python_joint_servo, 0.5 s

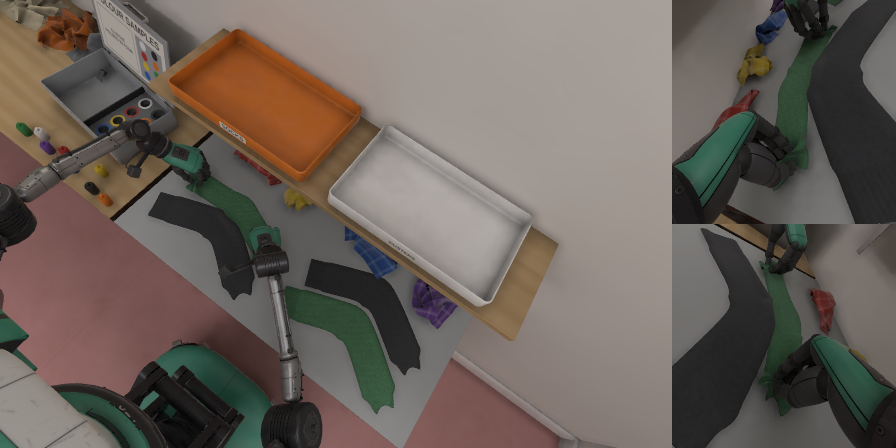R joints 48 7 -51 81 37 -64 -4, 531 93 16, 1 0 -100, 60 80 1, 1, tips 15 36 125, 21 51 126, 4 54 125, -12 53 122, -27 54 109. L joints 69 55 -72 55 118 -61 -75, 579 383 16, 0 -1 -100, -52 85 -1, 8, tips 15 -33 124, 21 -56 126, 4 -56 126, -12 -54 122, -28 -54 109. Torso joints 225. Base. Camera 322 -179 978, 38 15 -91, 58 -81 11
right.servo_j([0.842, 0.127, -0.895, 1.410, 0.646, -1.121, -0.071])
right.gripper.move(0.001)
right.move_thumb(0.015, 0.036, 0.125)
right.move_index(0.021, 0.051, 0.126)
right.move_middle(0.004, 0.054, 0.125)
right.move_ring(-0.012, 0.053, 0.122)
right.move_little(-0.027, 0.054, 0.109)
left.servo_j([1.203, 0.962, -1.248, 0.959, 2.051, -1.060, -1.302])
left.gripper.move(0.008)
left.move_thumb(0.015, -0.033, 0.124)
left.move_index(0.021, -0.056, 0.126)
left.move_middle(0.004, -0.056, 0.126)
left.move_ring(-0.012, -0.054, 0.122)
left.move_little(-0.028, -0.054, 0.109)
torso.move(0.225)
base.move(0.000, 0.000, 0.000)

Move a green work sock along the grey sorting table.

right.servo_j([0.842, 0.125, -0.897, 1.400, 0.645, -1.119, -0.073])
right.gripper.move(0.000)
right.move_thumb(0.017, 0.061, 0.116)
right.move_index(0.020, 0.038, 0.120)
right.move_middle(0.004, 0.044, 0.123)
right.move_ring(-0.012, 0.048, 0.121)
right.move_little(-0.027, 0.050, 0.109)
left.servo_j([1.200, 0.956, -1.250, 0.944, 2.050, -1.061, -1.310])
left.gripper.move(0.000)
left.move_thumb(0.015, -0.041, 0.124)
left.move_index(0.021, -0.048, 0.125)
left.move_middle(0.004, -0.047, 0.125)
left.move_ring(-0.012, -0.048, 0.122)
left.move_little(-0.028, -0.049, 0.109)
